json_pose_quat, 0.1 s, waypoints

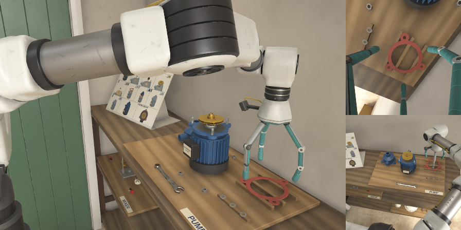R 691 -247 84, 0 0 -100, 100 3 0, 132, tips 0 -73 200, 63 37 200, -63 37 200. Camera 176 -742 460, 40 86 -31, 91 -42 1
{"arm": {"position": [0.691, -0.247, 0.084], "rotation": [0.002, -0.698, -0.716, -0.001], "gripper": 0.132, "thumb": [0.000, -0.073, 0.200], "index": [0.063, 0.037, 0.200], "middle": [-0.063, 0.037, 0.200]}}

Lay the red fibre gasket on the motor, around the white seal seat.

{"arm": {"position": [0.690, -0.247, 0.072], "rotation": [0.001, -0.695, -0.719, -0.001]}}
